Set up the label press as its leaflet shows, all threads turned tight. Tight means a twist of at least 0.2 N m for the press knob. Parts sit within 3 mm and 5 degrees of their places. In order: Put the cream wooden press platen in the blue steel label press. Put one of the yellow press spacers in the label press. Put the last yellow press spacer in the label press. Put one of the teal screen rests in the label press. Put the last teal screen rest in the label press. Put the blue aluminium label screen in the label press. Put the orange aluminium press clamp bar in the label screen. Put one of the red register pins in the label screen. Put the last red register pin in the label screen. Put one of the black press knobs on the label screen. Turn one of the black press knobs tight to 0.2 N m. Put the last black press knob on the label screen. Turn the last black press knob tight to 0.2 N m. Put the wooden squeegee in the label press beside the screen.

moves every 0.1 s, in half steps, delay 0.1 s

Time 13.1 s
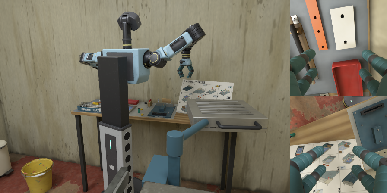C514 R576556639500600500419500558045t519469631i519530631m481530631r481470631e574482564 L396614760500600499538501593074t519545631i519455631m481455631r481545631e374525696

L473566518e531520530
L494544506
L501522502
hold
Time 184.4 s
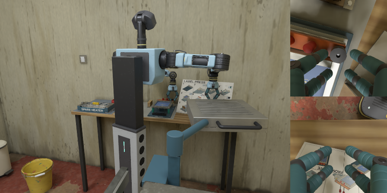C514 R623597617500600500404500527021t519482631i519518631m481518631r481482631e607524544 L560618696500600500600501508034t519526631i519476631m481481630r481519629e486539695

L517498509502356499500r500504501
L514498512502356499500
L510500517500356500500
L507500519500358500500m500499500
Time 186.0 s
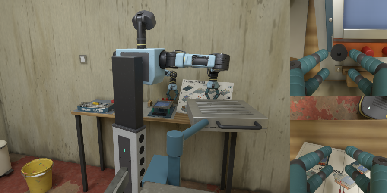C514 R622597617500600500404500527021t519482631i519518631m481518631r481482631e607524544 L561618705500600500404500527032t519524631i519476631m481476631r481524631e488542693

hold
Lt499490500i500510500m500505500r500490500
L497498499500504500500
L499498498500510500500t500495500i500505500m500505500r500495500
L501498497500520500500t500501500i500499500m500505500r500496500
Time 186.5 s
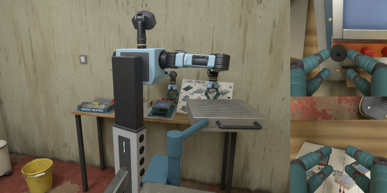C514 R622597617500600500404500527021t519482631i519518631m481518631r481482631e607524544 L561618705500600500404500528022t518518632i519481631m481479631r481518631e488542693

L506498494500556500500m500505500
L511498491499594498500t500497499i500503499m500501500r500499500
L513498487499624498500t500481493i500526489m500522490r500478490
L511498484499636498500t500468483i500544472m500539473r500461473
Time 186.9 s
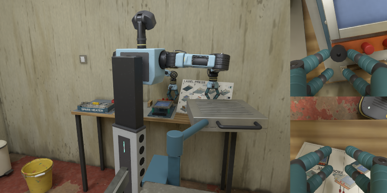C514 R622597617500600500404500527021t519482631i519518631m481518631r481482631e607524544 L562618705500600500415500552024t519520632i519479631m481484631r481515631e489542692

L508498479502642499500t500463477i500549461m500542465r500459464
L505498476502642499500t500468481i500545467m500531476r500470475
L500498477500644500500t500471484i500542471m500527480r500473479
L495496475500642500500t500472485i500541473m500526481r500475481
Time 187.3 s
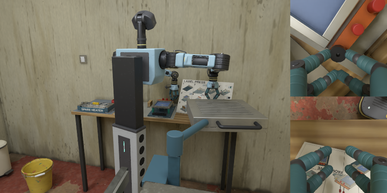C514 R623597617500600500404500527021t519482631i519518631m481518631r481482631e607524544 L564618702500600500477500597018t519516630i519482631m481494627r481504626e491541691

L490496478500642500500t500473486i500540474m500525482r500475482
L485498479500642500500t500474486i500539475m500524483r500476483
L482498481500642500500t500474487i500539476
L477496485500642500500m500524484r500477484
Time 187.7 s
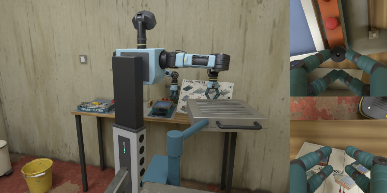C514 R623597617500600500404500527021t519482631i519518631m481518631r481482631e607524544 L564618698500600500555500584019t519517630i519482631m481494627r481504626e490541692

L475496489500642500500
L474496495500642500500t500475487m500523484
L474496499500644500500i500538477
L473496505500644500500
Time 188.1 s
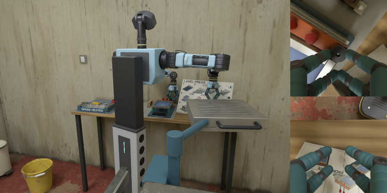C514 R623597617500600500404500527021t519482631i519518631m481518631r481482631e607524544 L561618696500600500598500518019t519517631i519482631m481494627r481504626e487540695

L475496508500642500500
L477498512500634500500
L483496510500596500500
L490496506499554498500
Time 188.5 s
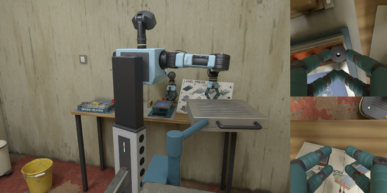C514 R623597617500600500404500527021t519482631i519518631m481518631r481482631e607524544 L557618697499600500581500441019t519517631i519482631m481494627r481504626e484538697

L493496504
hold
L497496502502500499500
hold
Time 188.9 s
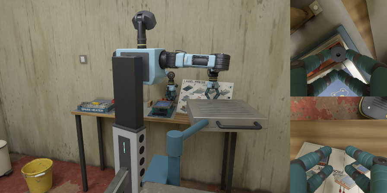C514 R623597617500600500404500527021t519482631i519518631m481518631r481482631e607524544 L556618697500600500564500423019t519517631i519482631m481494627r481504626e483538698

hold
hold
L498496501500492500500t500486495i500522491m500513493r500488493
L499496498500480500500t500499500i500499500m500499500r500499500
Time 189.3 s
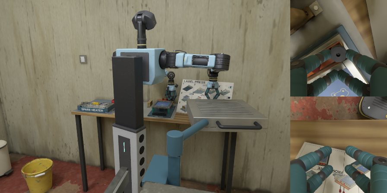C514 R623597617500600500404500527021t519482631i519518631m481518631r481482631e607524544 L556618697500600500564500423019t519517631i519482631m481494627r481504627e483538698

L504496495500442500500t500502500i500498500m500498500r500502500
L509498492501404497500t500504500i500496500m500496500r500504500
L514498492502374499500t500506499i500494499m500491501r500512501
L517500493500362500500t500507500i500496500m500488503r500514503
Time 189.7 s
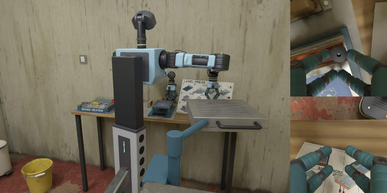C514 R622597617500600500404500527021t519482631i519518631m481518631r481482631e607524544 L557618697500600500587500450026t519521631i519479631m481490627r481507627e484538697

L519500496500358500500t500503500m500489503r500513503
L521500499500358500500m500492502r500509502
L519498505502356499500t500499500m500495501
L517498509502356499500r500504501
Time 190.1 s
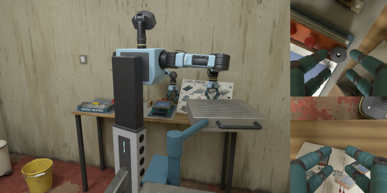C514 R623597617500600500404500527021t519482631i519518631m481518631r481482631e607524544 L561618697499600500593501538034t519525631i519475631m481478630r481522630e488540694

L514498512502356499500m500498501
L510498517500358500500
L507498519500358500500
L503500521500358500500
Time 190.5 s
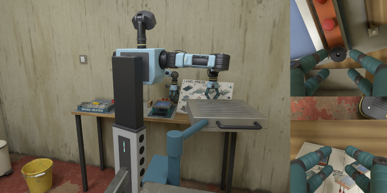C514 R622597617500600500404500527021t519482631i519518631m481518631r481482631e607524544 L564618699499600500545500589033t519525631i519475631m481476631r481524631e490541692

L499498522502356499500
L493498520502356499500
L489498521502356499500
L483498519500358500500
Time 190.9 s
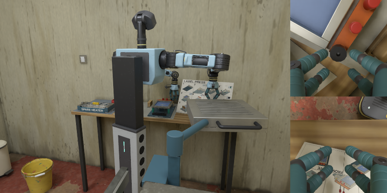C514 R623597617500600500404500527021t519482631i519518631m481518631r481482631e607524544 L564618702500600500465500594033t519525631i519475631m481476631r481524631e491542691

L481498516499358498500
L479500512500364500500e487498510
L483500507500402500500
L489498504500446500500
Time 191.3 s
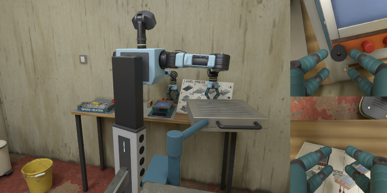C514 R622597617500600500404500527021t519482631i519518631m481518631r481482631e607524544 L561618705500600500406500535033t519525631i519475631m481476631r481524631e488542693

hold
hold
hold
hold
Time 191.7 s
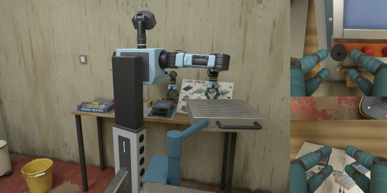C514 R623597617500600500404500527021t519482631i519518631m481518631r481482631e607524544 L561618705500600500404500527033t519525631i519475631m481476631r481524631e488541693

L496500498500502500500t500489500i500511500m500505500r500490500
L496500498500504500500
L498500497500510500500t500495500i500506500m500505500r500495500
L501498497500520500500t500501499i500500499m500505500r500496500
L506500494500556500500m500505500
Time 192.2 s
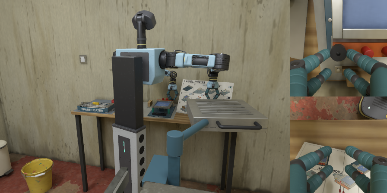C514 R622597617500600500404500527021t519482631i519518631m481518631r481482631e607524544 L561618705500600500404500529023t519519632i519480632m481480631r481516631e488541693

L511498491500594500500t500490497i500515495m500511496r500489496
L511498487499624498500t500474489i500537480m500532482r500468481
L510498482499636498500t500463477i500550460m500544462r500456461
L507498480501642497500t499462475i500551455m500538464r500462464
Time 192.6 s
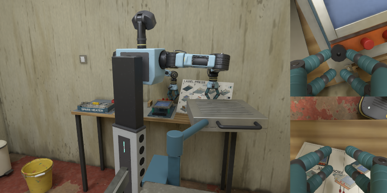C514 R623597617500600500404500527021t519482631i519518631m481518631r481482631e607524544 L563618704499600500426500567019t519517631i519482631m481493627r481505627e490541692

L503498477502642499500t499466478i500549460m500534470r500467470
L499496475502642499500t500468481i500547463m500532473r500469473
L496496477500642500500t500469482i500546465m500531475r500470475
L491496477500644500500i500545467m500530476r500470476
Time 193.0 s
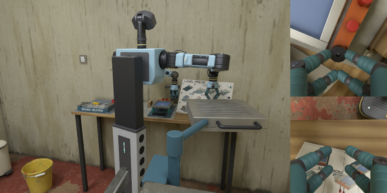C514 R623597617500600500404500527021t519482631i519518631m481518631r481482631e607524544 L564618701500600500497500600018t518516630i519482631m481494627r481504626e491541691

L485498479500644500500t500470483r500471476
L482496481500642500500i500545468m500530477r500471477
L477496485500642500500m500529477
L475496489500642500500
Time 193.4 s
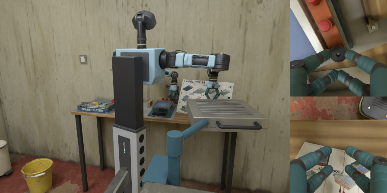C514 R623597617500600500404500527021t519482631i519518631m481518631r481482631e607524544 L563618697500600500571500571018t519516630i519482631m481494627r481504626e489540693

L474496495500642500500t500471484i500544469m500529478r500472478
L474496499502642499500
L473496505502642499500
L475496508500642500500
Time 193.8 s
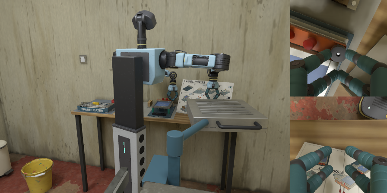C514 R623597617500600500404500527021t519482631i519518631m481518631r481482631e607524544 L560618696500600500600500497018t519516630i519482631m481494627r481504626e486539695

L477496512500636500500
L483496510500598500500
hold
hold
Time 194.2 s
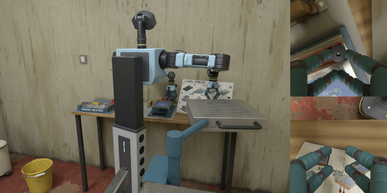C514 R623597617500600500404500527021t519482631i519518631m481518631r481482631e607524544 L556618697500600500568500427018t519516630i519482631m481494627r481504626e483538698

hold
hold
hold
L498496501500494500500t500484494i500526488m500516491r500484491
L499496498500482500500t500499500i500499500m500499500r500499500
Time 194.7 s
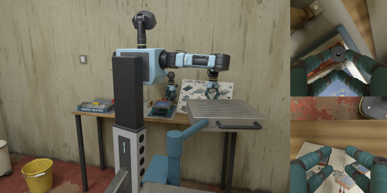C514 R623597617500600500404500527021t519482631i519518631m481518631r481482631e607524544 L556618697499600500564500423018t519516630i519482631m481494627r481504626e483538698

L504496495502444499500t500502500i500498500m500498500r500502500
L509498492502406499500t500504500i500496500m500496500r500504500
L514498492502378499500t500506499i500495499m500491501r500511501
L517500493499368498500t500506500i500495500m500488503r500514503
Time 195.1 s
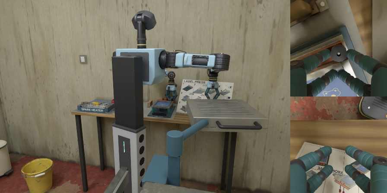C514 R622597617500600500404500527021t519482631i519518631m481518631r481482631e607524544 L557618697499600500581501442025t519520631i519480631m481491627r481506627e484538697

L519500496499364498500i500497500m500489503r500513503
L518500499500362500500t500500501i500499500m500492502r500510503
L518498503500362500500m500495501
L518498508502362499500r500504501
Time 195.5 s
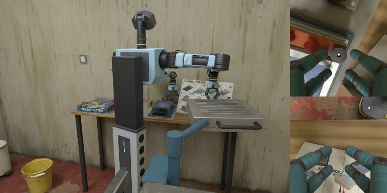C514 R622597617500600500404500527021t519482631i519518631m481518631r481482631e607524544 L560618696500600500599500515034t519526631i519476631m481479630r481520630e487540695

L514498512502362499500m500498501
L511498514500362500500
L507498517500362500500
L504500519500362500500
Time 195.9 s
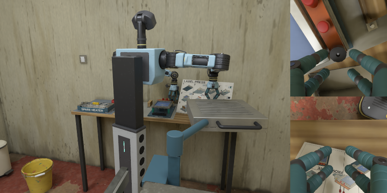C514 R623597617500600500404500527021t519482631i519518631m481518631r481482631e607524544 L563618698500600500559500581032t519524631i519476631m481476631r481524631e490541692

L499500522500362500500
L496498521500362500500
L492498521502362499500
L488498519502368499500
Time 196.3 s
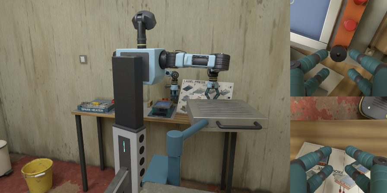C514 R622597617500600500404500527021t519482631i519518631m481518631r481482631e607524544 L564618701500600499484500599032t519524631i519476631m481476631r481524631e491541691

L489498513500406500500
L492498507500448500500
hold
hold
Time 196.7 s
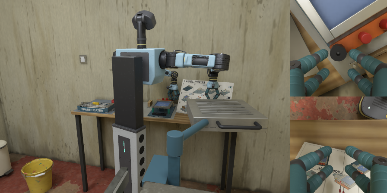C514 R622597617500600500404500527021t519482631i519518631m481518631r481482631e607524544 L563618704500600500432500573032t519524631i519476631m481476631r481524631e490542691

hold
hold
L496498498500502500500t499495500i500510500m500505500r500490500
L496498498500504500500
L496498498500510500500t500495500i500505500m500505500r500496500
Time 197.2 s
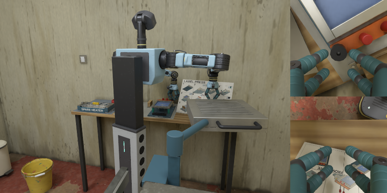C514 R622597617500600500404500527021t519482631i519518631m481518631r481482631e607524544 L563618704500600500430500572030t519523631i519477631m481477631r481522631e490542691

L498498497500520500500t500495500i500499500m500505500r500496500
L500500493500554500500t500499500m500505500
L504500486499592498500t500492497i500515495m500512496r500488496
L505498481499620498500t500477488i500538479m500532481r500468481
